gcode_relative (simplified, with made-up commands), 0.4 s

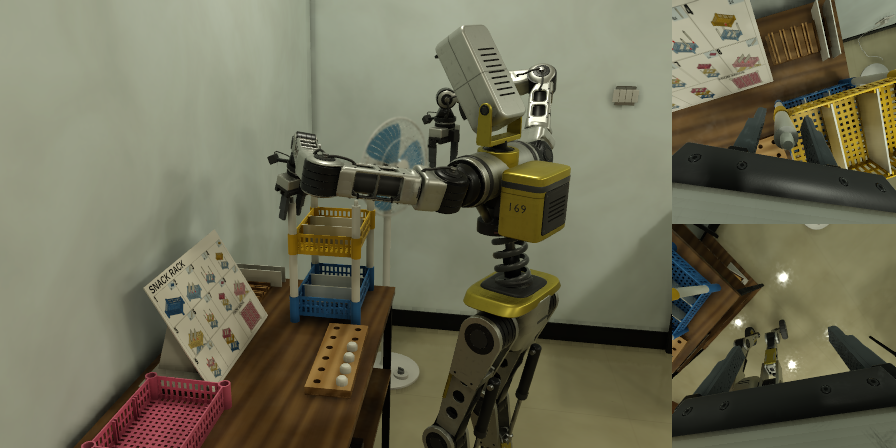R 378 -278 388, 0 0 -100, 0 -100 0, 110. L 507 285 330, 29 0 -96, 1 -100 0, 46. Base. Camera -735 1477 867, 63 -71 -32, -74 -67 -1

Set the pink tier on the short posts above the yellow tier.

T2 G91 G1 X0.1 Y0.8 Z34.4
